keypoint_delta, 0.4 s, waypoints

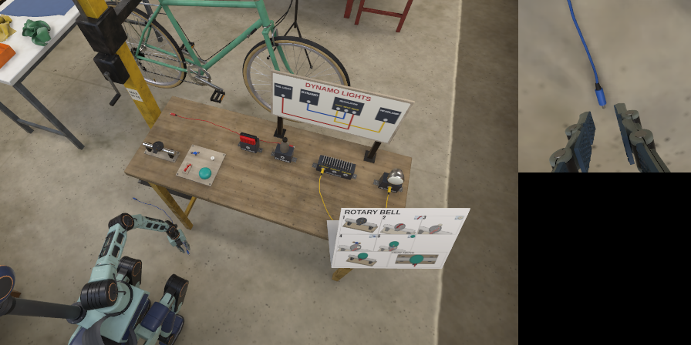R -576 1988 499, 13 97 -22, 85 0 53, 28. Base. Camera 2066, -4 88 47, 100 4 0

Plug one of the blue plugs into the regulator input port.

R498559497495501502504499504 B500500500
